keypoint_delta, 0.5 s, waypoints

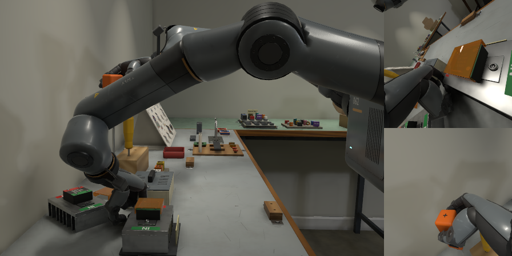R -217 32 923, -58 58 -57, -71 -1 70, 36, tips 17 16 124, 25 68 124, 6 69 124, -15 69 121. L -137 304 692, -14 98 17, -57 6 -82, 0, tips 17 -36 108, 25 -55 109, 6 -44 69, -13 -41 62. Base. Camera 1160, 0 15 99, 100 -1 0

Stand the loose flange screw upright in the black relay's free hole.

R501499500489500510510500490t505541487i499480494m500487494r498495499 L500497500500500500500500500t501497499i500503499m500500500r500500501
